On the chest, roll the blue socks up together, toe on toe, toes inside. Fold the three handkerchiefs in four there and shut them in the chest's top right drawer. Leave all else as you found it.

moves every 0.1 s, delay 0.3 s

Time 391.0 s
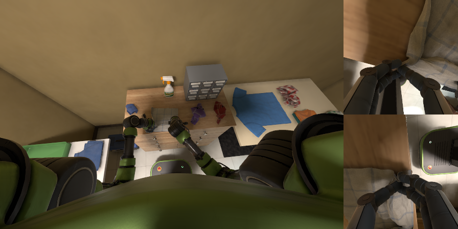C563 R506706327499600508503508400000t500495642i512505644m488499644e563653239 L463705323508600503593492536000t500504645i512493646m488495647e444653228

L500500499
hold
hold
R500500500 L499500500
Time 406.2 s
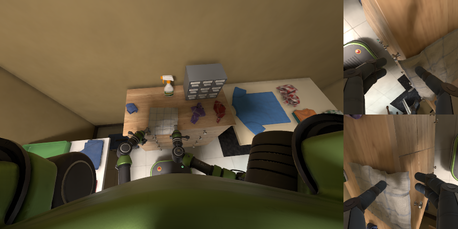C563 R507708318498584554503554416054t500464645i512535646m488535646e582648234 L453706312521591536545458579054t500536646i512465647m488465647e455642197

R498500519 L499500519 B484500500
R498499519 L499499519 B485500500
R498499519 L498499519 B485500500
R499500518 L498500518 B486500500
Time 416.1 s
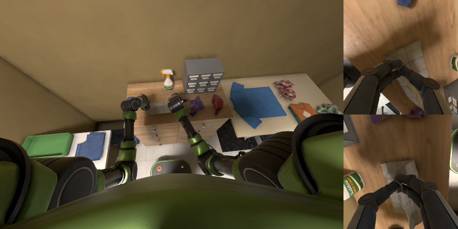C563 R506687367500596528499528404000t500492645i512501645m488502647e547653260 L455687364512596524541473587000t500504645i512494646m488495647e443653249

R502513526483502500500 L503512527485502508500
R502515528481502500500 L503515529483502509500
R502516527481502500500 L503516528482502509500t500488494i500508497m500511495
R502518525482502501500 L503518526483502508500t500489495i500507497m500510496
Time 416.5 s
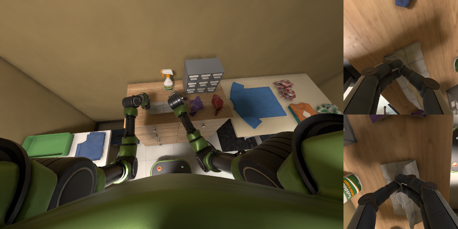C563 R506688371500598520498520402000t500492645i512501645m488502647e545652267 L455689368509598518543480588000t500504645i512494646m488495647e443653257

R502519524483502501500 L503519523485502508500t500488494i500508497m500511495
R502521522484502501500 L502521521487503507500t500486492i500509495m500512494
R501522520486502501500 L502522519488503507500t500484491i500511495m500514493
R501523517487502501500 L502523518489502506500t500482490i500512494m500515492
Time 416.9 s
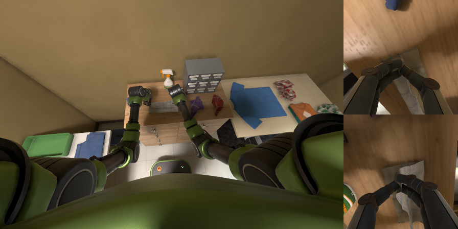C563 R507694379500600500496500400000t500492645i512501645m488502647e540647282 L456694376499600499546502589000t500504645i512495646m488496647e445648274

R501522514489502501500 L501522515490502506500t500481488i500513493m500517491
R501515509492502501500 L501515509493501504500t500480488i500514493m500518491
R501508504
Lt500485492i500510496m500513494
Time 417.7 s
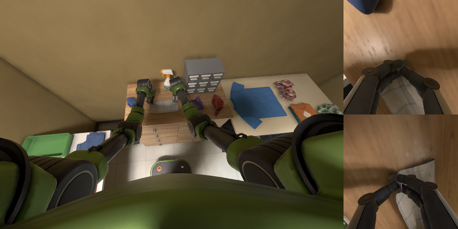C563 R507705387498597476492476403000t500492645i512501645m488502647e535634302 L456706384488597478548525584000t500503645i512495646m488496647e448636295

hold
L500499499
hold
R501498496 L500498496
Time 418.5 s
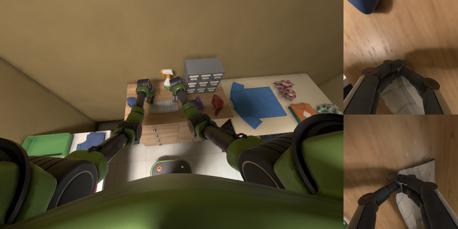C563 R507705388498597476492476403000t500492645i512501645m488502647e535635302 L456706384488597478548525584000t500503645i512495646m488496647e448636295

R501502493 L501502493
hold
hold
L500500498
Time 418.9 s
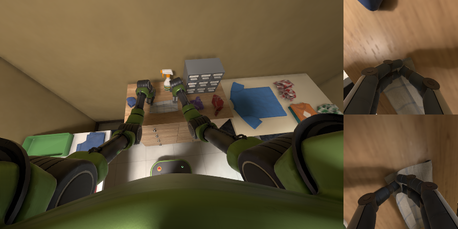C563 R508705385498597476492476403000t500492645i512501645m488502647e536637300 L456705382488597479548525584000t500503645i512495646m488496647e448638293

hold
hold
hold
hold
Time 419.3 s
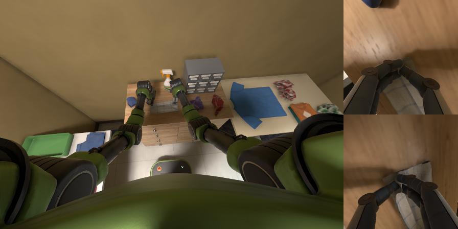C563 R508705384498597476492476403000t500492645i512501645m488502647e536637299 L456706381488597478548525584000t500503645i512495646m488496647e448638292

hold
R501499498
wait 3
R500492496501500499500 L500492496501500500500
R500485493502499499500 L500485493502500499500
R500479490503499499500 L500479489503500498500
R501477488504499500500 L500476487504499498500
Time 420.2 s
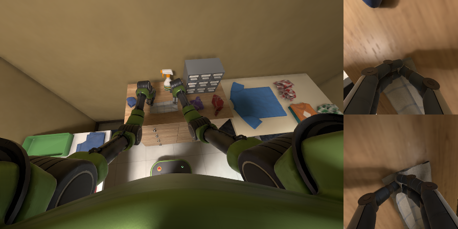C563 R508705384498597476492476403000t500492645i512501645m488502647e536637299 L456706381488597478548525584000t500503645i512495646m488496647e448639292

R501476487504499500500 L501476484504499498500
R501476485505499500500 L501475483504499498500
R501476482506499500500 L501475480505499497500
R502475479507499499500 L501474477506499497500
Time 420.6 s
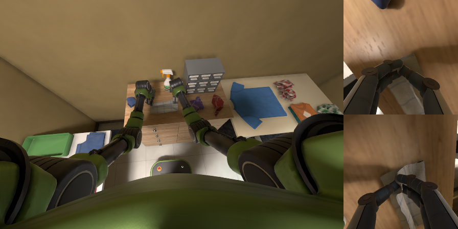C563 R508701382499598478493478403000t500492645i512501645m488502647e537640295 L456702379489597481548522585000t500503645i512495646m488496647e447641287

R502474474508499499500 L501473473507499496500
R503474471509499499500 L502473469508499496500t500490495i500506497
R502477470509499500500 L502475469508499495500
R502481474509499500500 L502479472508499496500t500488494i500508497m500511495
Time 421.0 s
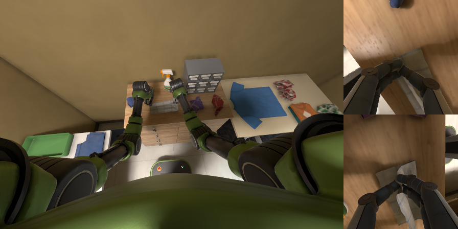C563 R508693377499599485494485401000t500492645i512501645m488502647e539644288 L457693373492599487547515587000t500503645i512495646m488496647e446645279

R502489484505499500500 L501488483504499498500t500486493i500510496m500513494
R501497495500500500500 L500497495500500500500t500487493i500509496m500512494
R500509507493500500500 L500509509494501503500t500491496i500506498m500509496
R499517517489501500500 L500519518491501505500
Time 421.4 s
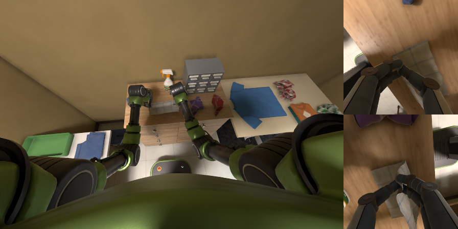C563 R509686370500600494495494400000t500492645i512501645m488502647e542649277 L457686366497600494547507588000t500503645i512495646m488496647e445650268

R499524523487501500500 L500525524489501506500
R499526525487501501500 L499527525488501506500
R499525522487501501500 L500526522489501506500t500489494i500507496m500511495
R499524519488501501500 L500525519489501506500t500487493i500509496m500512494
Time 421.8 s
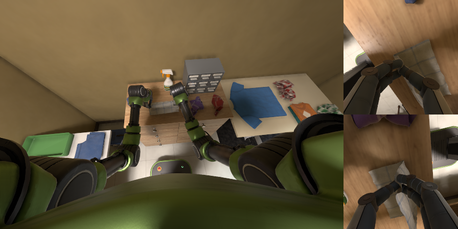C563 R509687370500600492495492400000t500492645i512501645m488502647e541648279 L457687366496600492547509588000t500503645i512495646m488496647e446649270

R500523516489501501500 L500523516490501506500t500485491i500511495m500514493
R500522515489501501500i500488494 L500523515490501505500t500483490i500512494m500515492
R500522513490501501500 L500522513491501505500t500481488i500514493m500517491
R500520512491501501500 L500520511492501505500t500483490i500512494m500515492
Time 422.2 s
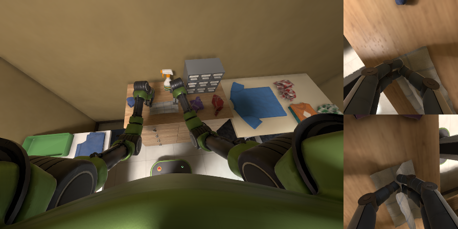C563 R508695376499597477494477403000t500492645i512501645m488502647e538642291 L457695372489597480547523585000t500503645i512495646m488496647e447644282

R500514508493501500500 L500514507t500481489i500513494m500517492
Lt500483490i500512494m500515492
Lt500488494i500507497m500511495
Lt500491496i500505498m500509497
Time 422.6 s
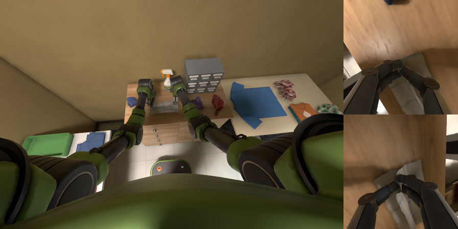C563 R508702381497594466493465406000t500492645i512501645m488502647e536635302 L457703377483594469546535582000t500503645i512495646m488496647e449638293

hold
Lm500509496
R501500499502500500500m500483491 L500500500m500508496
R501500502506499500500t500513493i500495497m500491494 L501500501505499497500t500497497i500500499m500502497
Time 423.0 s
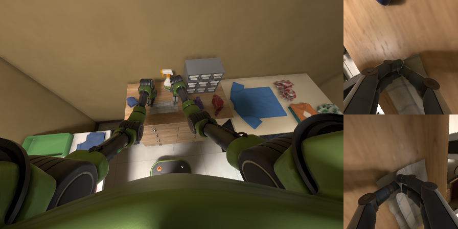C563 R508704382497593462493462408000t500492645i512501645m488502647e535632305 L457705378481593467546537581000t500503645i512495646m488496647e450636295

R500500505512498500500t500498498i500509500m500507498 L502500502510499494500t500509499i500491500m500492499
R500499506517498499500t500488500i500518502m500517500 L502500502515499492500t500518501i500486501m500485500
R500499505520499499500t500485501i500519502m500519501 L501499503518499491500t500518501i500485501m500485500
R500500505522500499500 L501500504519499490500i500491501
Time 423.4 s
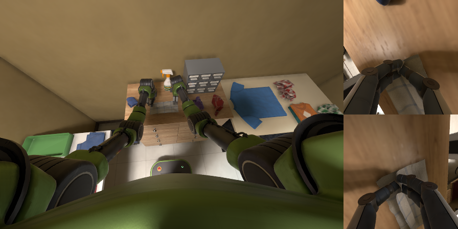C563 R508704382497593463493463407000t500492645i512501645m488502647e535633304 L457705378482593468546537581000t500503645i512495646m488496647e450636295

R500501507522500499500t500495501i500506501m500506501 L500500506520499489500t500504500m500495500
R499501509522500499500i500501500m500501500 L500501509519500490500
R499501511520500499500 L499501511518500490500
R499501512518500499500 L499501513516500492500
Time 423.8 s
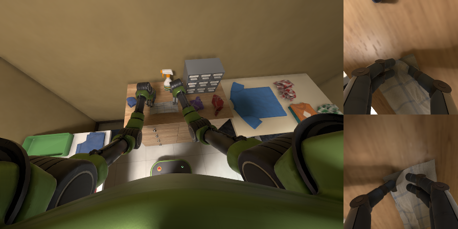C563 R508705385499598480494480402020t500481645i512518646m488518647e537639296 L458705379490598482547520586021t500519645i512482647m488482646e447642286

R499501513515500499500 L499500513514500493500
R498500513512500499500 L499500513511500494500
R498500513510500500500 L498500512508500496500
R498499512 L498500513505500497500
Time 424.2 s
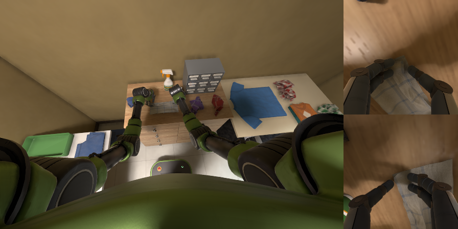C563 R508705389500600505494505400026t500478646i512521647m488521647e538644288 L458706384502600504548495588025t500522645i512480647m488479646e445646279

R499499512 L499499513
R499497512 L499497512
R500495510 L499494510
R500488507 L499487507
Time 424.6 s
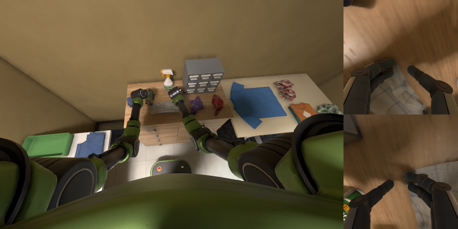C563 R507706394501599516494516402026t500478646i512521647m488521647e538644287 L457706388508599514547484586025t500522645i512480647m488479646e444646279

R500481504 L500481504
R500474502 L500475502
R500472500 L500472500
R500478499 L500478499
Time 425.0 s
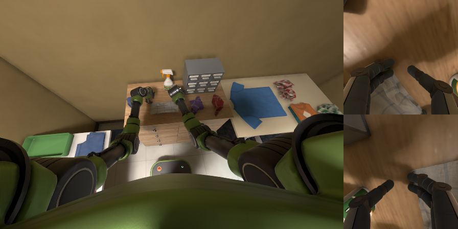C563 R507705397501599517494517402026t500478646i512521647m488521647e537643290 L457705392508598515547483586025t500522645i512480647m488479646e444644282

R500487499 L500487499
hold
hold
hold
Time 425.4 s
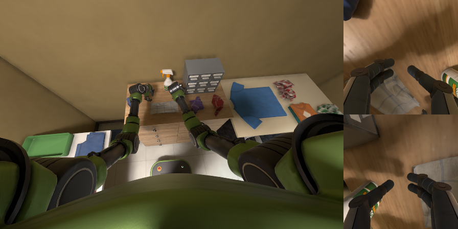C563 R507697398501598517494518402026t500478646i512521647m488521647e537642290 L457697393508598515547482586025t500522645i512480647m488479646e444644282

hold
R505496495t500492500i500508500m500508500 L502497496499504501500t500509500i500491500m500492500
R508493490500501500500t500488500i500512500m500512500 L504496492498509502500t500517500i500483500m500483500
R512491486i500511500 L505495489497514503500t500524500i500476500m500476500
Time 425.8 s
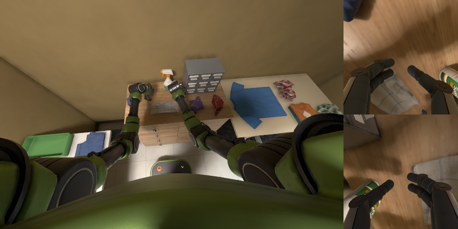C563 R507696398501598517494517402026t500478646i512521647m488521647e537642290 L457696393508598515547483586025t500522645i512480647m488479646e444644282

R513489484 L506495488496516504500t500525500i500475500m500475500
R514489482500502500500 L507494487496517504500m500482500
R514489482 L507494488496518504500
R515490481500502499500 L508495488496518504500
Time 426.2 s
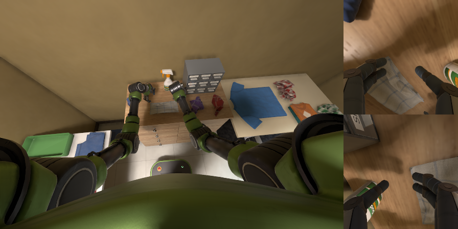C563 R509694396501598517493517402047t500467646i512531647m488531647e538644288 L458695391507599512556486582063t500541646i512461647m488461647e444644282

R515490480500502499500 L508496488495519504500
R514490480 L509497488495520504500
R514491479500502500500 L510497488495520504500
R513492479501502500500 L511497489496521504500
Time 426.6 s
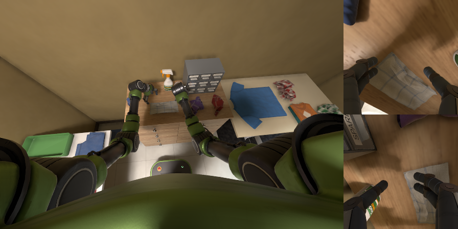C563 R514691390501598517491517402049t500466646i512533647m488533647e541646283 L460694387505600507571492570089t500554646i512448647m488447647e444643284

R514494477502501500500 L511498490497521503500
R513494477503501500500 L512499490498522502500
R513494477504500500500 L512500490499523501500
R512494477505500499500 L513500490500523500500
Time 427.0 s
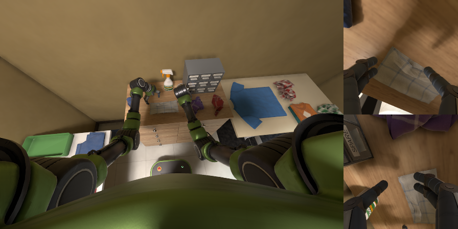C563 R518688384502598518489518402049t500466646i512533647m488533647e544649277 L463693383501600501585499553089t500554646i512448647m488447647e445642286

R512495478505500499500 L514501491500523500500
R512495478505500499500 L515501491500523500500
R511495478505500499500 L516502492500523500500
R511496477505500499500 L516503492500523500500
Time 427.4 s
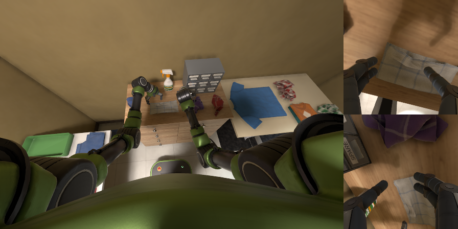C563 R522686377502597522489523403049t500466646i512533647m488533647e547651268 L466693381500600500595500530089t500554646i512448647m488447647e446641288

R510496477505500500500 L516504492500522500500
R510497477505500500500 L515504493500522500500
R510497477505500500500 L515504493499522500500
R510498476505500499500 L514504494499521499500
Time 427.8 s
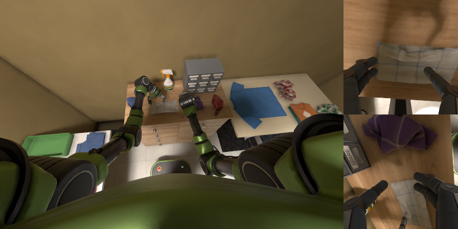C563 R525685370503596528489528405049t500466646i512533647m488533647e550653259 L471694378499600501600500506089t500554646i512448647m488447647e447640290

R509498476505500499500 L514505494500521499500
R509498476504500499500 L513506495500520500500
R508498476504500500500 L512507495500520500500
R508500476505500499500 L511511496500518500500
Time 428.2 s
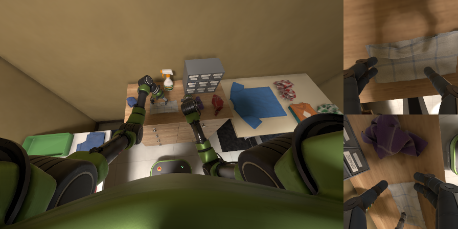C563 R528684364504594533489533406049t500466646i512533647m488533647e553654250 L476696377500600500598500482089t500554646i512448647m488447647e449638293

R507502475506500499500 L510517497500517500500
R507503474506500499500 L509525497500516500500
R506504475506500500500 L508529497500515500500
R504502482 L506523498
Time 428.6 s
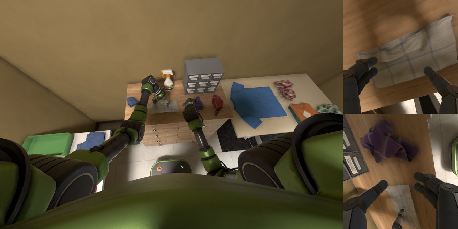C563 R531684356504593538490538408049t500466646i512533647m488533647e557653241 L480699376500600500592500462089t500554646i512448647m488447647e451635296

R502501489503500500500 L503513498500506500500
hold
R500500498
hold
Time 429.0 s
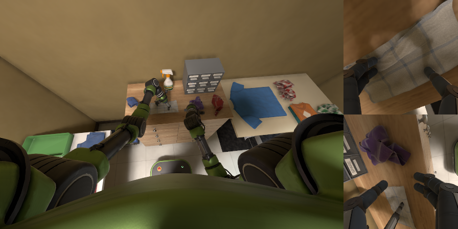C563 R533685350505590543490543410049t500466646i512533647m488533647e561652231 L482707375500600500586500448090t500554646i512448647m488447647e453632301

hold
hold
hold
hold
L499499498
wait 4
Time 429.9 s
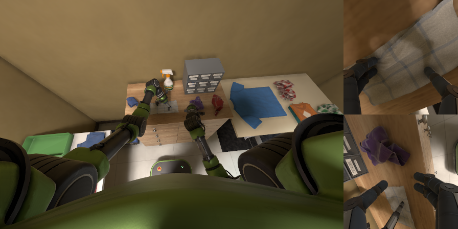C563 R533685349505590544490544411049t500466646i512533647m488533647e562652230 L482707375500600500585500447090t500554646i512448647m488447647e453631301

L500500499
L500501499
L500502499
L500503499
L500503499
Li500499500
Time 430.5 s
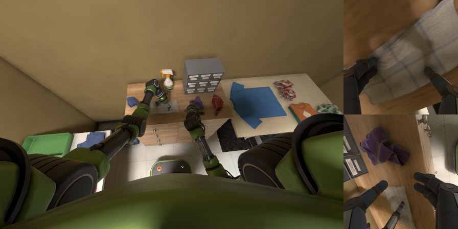C563 R533685349505590544490544411049t500466646i512533647m488533647e562652230 L482708375500600500585500447090t500554646i512448647m488447647e453632301

hold
hold
L500502498500496499500
L500502497500491499500i500499500
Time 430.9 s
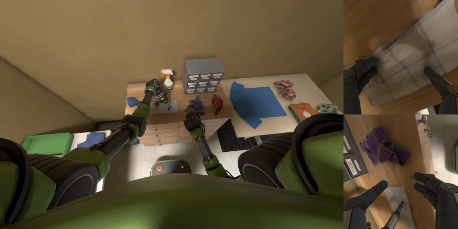C563 R533685350505590544490544411049t500466646i512533647m488533647e561652230 L482708375499600500585501447090t500554646i512447647m488447647e454631302

L501502496499487499500
L501502496499485499500m500501500
L502502495499484499500
L502502495499483499500
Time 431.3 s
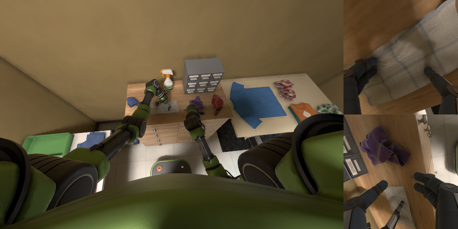C563 R533685350505590544490544411049t500466646i512533647m488533647e561652230 L482708375500600501587501450091t500554646i512447647m488446647e453632301

L502502494499483499500i500501500m500502500
L502502493500482499500
L502502493500481499500m500502500
L502502492500481499500
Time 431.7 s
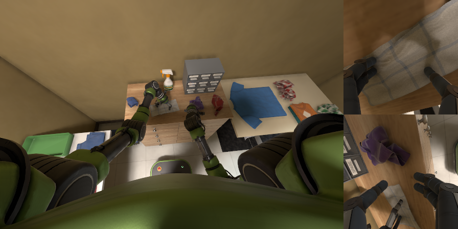C563 R533685350505590544490544411049t500466646i512533647m488533647e562652230 L483708374500600500594500467091t500554646i512446646m488446646e453635297

L503502492500480499500
L503502492500480499500i500502501
L503502491500480499500m500502501
L503502491500480499500
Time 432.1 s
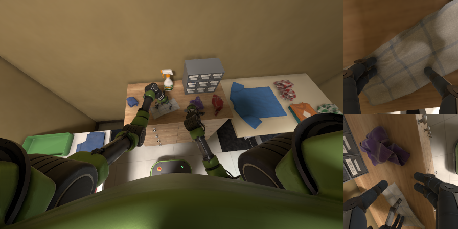C563 R533685350505590544490544411049t500466646i512533647m488533647e562652230 L484708373500600501599500486091t500554646i512446646m488447646e452639292

L503502491500479499500
L503503490499479499500
L503503490500479498500
L503503490500479498500i500501500
